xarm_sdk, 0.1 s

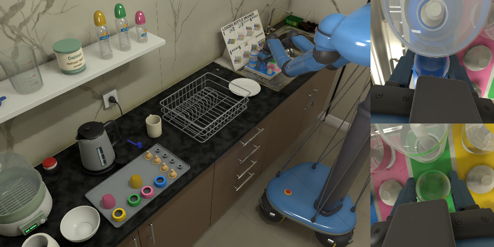R 720 -145 39, 45 15 -88, 30 -95 0, 56. L 669 6 36, 20 3 -98, 12 -99 0, 56. Base. Camera -683 1345 1152, 66 -36 -66, -49 -87 -1
right.set_servo_cartesian([720.0, -144.7, 39.3, -179.7, -28.5, 17.2])
right.set_gripper_position(505)
left.set_servo_cartesian([669.4, 6.3, 36.2, -179.8, -11.4, 7.0])
left.set_gripper_position(508)
base.move(0.0, 0.0, 0.0)

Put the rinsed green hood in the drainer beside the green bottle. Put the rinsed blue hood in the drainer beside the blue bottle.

right.set_servo_cartesian([719.5, -144.3, 35.1, -179.7, -28.6, 17.1])
right.set_gripper_position(605)
left.set_servo_cartesian([669.2, 6.6, 31.8, -179.9, -11.5, 7.0])
left.set_gripper_position(607)
base.move(0.0, -0.1, 0.0)
